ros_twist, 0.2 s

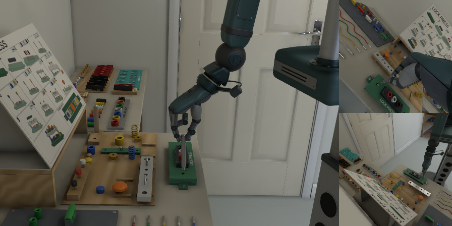R 98 454 126, 0 0 -100, 11 99 0, 0, tips 15 37 124, 16 58 125, 7 45 63. Base. Camera -768 759 558, 89 -27 -37, -28 -96 3

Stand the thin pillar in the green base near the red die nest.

twist: {linear: {x: -0.003, y: -0.005, z: -0.004}, angular: {x: 0.01, y: 0.00, z: 0.00}}
gripper: {position: 0.000}
thumb: {thumb_x: 0.000, thumb_y: 0.000, thumb_z: 0.000}
index: {index_x: 0.000, index_y: 0.000, index_z: 0.000}
middle: {middle_x: 0.000, middle_y: 0.000, middle_z: 0.000}
cmd_vel: {linear: {x: 0.000, y: 0.000}, angular: {z: 0.00}}
